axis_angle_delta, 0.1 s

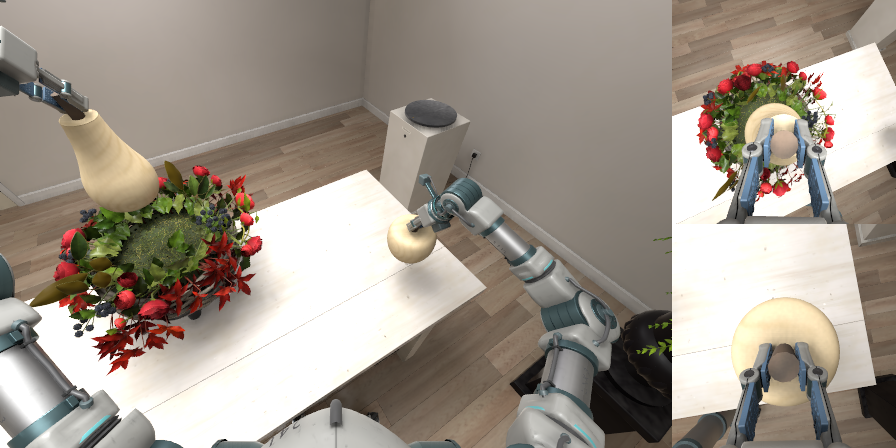R 603 -236 921, 40 18 -90, 37 -93 -2, 24. L 550 470 1315, 54 0 -84, 11 -99 6, 22. Base. Head 0 49. Camera 68 2 1554, 65 0 -76, 0 -100 0

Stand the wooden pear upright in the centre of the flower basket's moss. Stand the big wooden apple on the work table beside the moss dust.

right position: 1.9 -0.7 -3.1; rotation: -0.03 -0.10 -0.99 2.0; gripper: 0.0
left position: 0.2 3.0 -2.8; rotation: -0.05 -0.14 0.99 3.7; gripper: 0.0
base: 0.0 0.0 0.0
